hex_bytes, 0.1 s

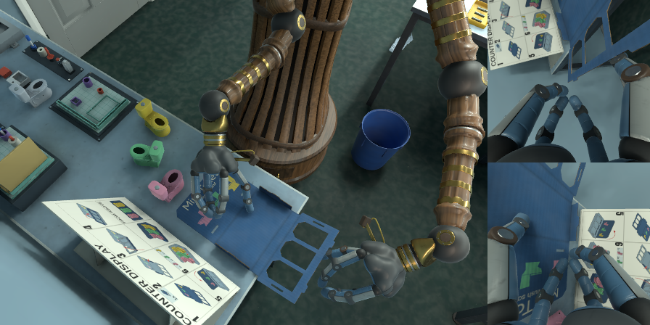R -55 951 357, 1 58 -81, -89 -36 -27, 101, tips 0 -106 180, 15 0 179, 0 15 179, -15 0 179. L 223 918 156, -83 50 -23, 11 56 82, 105, tips 0 110 179, 15 0 179, 0 -15 179, -14 0 179. Camera 1007, 2 88 47, 100 -2 0

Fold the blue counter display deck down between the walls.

8008008008008008007668008008008008008008008008008008008008AF7D27ED7F37E67EA763800800800800800800800800800800800800
